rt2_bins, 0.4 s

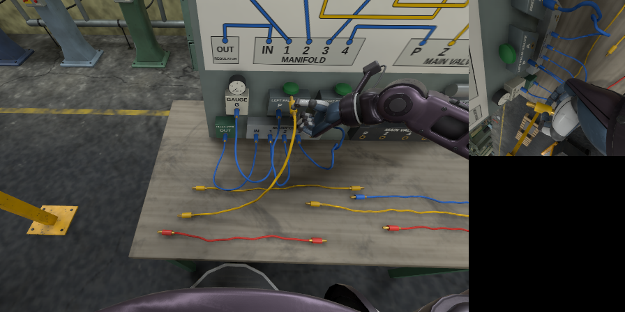R 479 -118 1109, 34 94 -5, 11 -9 -99, 3, tips 13 27 90, 15 48 92, 5 38 53, -9 36 46, -18 35 42. Base. Head 2 56. Camera 121 -1 1445, 56 2 -83, 3 -100 0

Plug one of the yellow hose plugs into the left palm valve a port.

0 148 99 64 100 152 88 255 128 128 128 128 128 128 128 128 128 128 128 128 128 128 128 128 128 128 128 128
